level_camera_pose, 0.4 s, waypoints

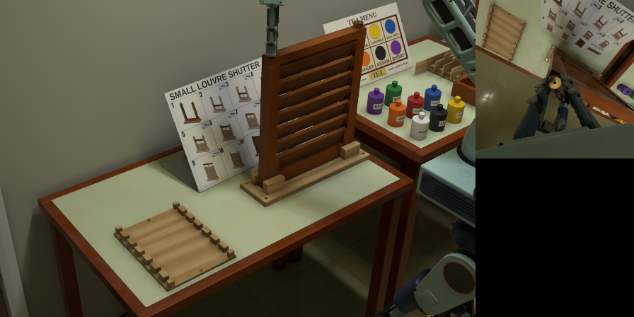R 93 712 1615, 0 100 0, 14 0 99, 27. Base. Camera 1169, 0 55 84, 100 -1 0
R523678654500600500514500599027 B500500500

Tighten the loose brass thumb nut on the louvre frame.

R523678654501600500515500599042
